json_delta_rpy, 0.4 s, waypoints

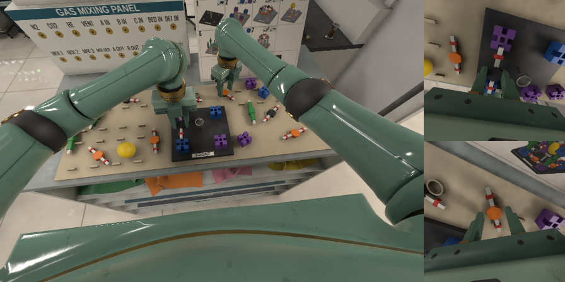R 599 -113 911, 0 -1 -100, 61 -79 0, 44. L 426 58 956, -8 1 -100, 2 -100 -1, 28. Base. Camera 120 -7 1388, 47 -5 -88, -11 -99 0

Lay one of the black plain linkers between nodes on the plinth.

{"right": {"position": {"x": -0.4, "y": -0.1, "z": -8.6}, "rotation": {"roll": -0.2, "pitch": 0.0, "yaw": -0.3}}, "left": {"position": {"x": 1.8, "y": 0.5, "z": -19.8}, "rotation": {"roll": -0.3, "pitch": -1.9, "yaw": -0.4}, "grip": 0.17}, "base": {"forward": 0.1, "left": -0.2, "turn_left": 0.0}}
